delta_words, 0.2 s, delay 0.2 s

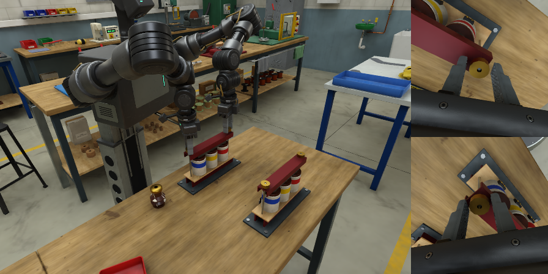R -78 516 819, 0 100 0, -26 0 97, 34. L 81 515 977, 0 100 -1, 47 1 88, 37. Base. Camera 695, -2 49 87, 100 3 0

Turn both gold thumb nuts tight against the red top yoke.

R left 1 ccw 6 open 8 L right 0 ccw 6 close 2 B500500500
